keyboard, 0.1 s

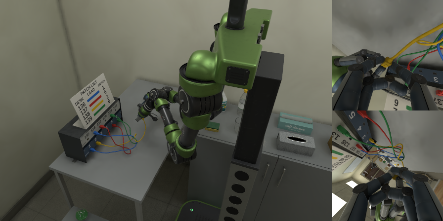R -157 938 1213, -48 38 -79, 73 67 -13, 0, tips 0 1 140, 12 14 146, -12 -21 98. L -151 940 1188, -26 80 55, -65 27 -71, 0, tips 0 12 146, 12 -15 147, -12 22 97. Base. Camera 1998, 0 60 80, 100 0 0

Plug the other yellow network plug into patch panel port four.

L> thumb 0 -1 0 index 0 3 0
